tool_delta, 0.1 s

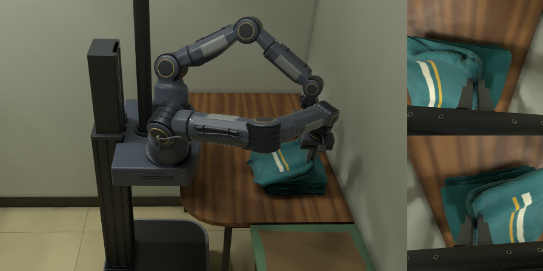R 420 1026 1356, -3 98 18, -100 -3 0, 7. L 418 1028 1464, -3 98 -18, 100 3 1, 7. Base. Camera 1163, 2 57 82, 100 -3 0

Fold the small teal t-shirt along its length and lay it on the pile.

R501490509500501500499 L502511508500499500499 B500500500
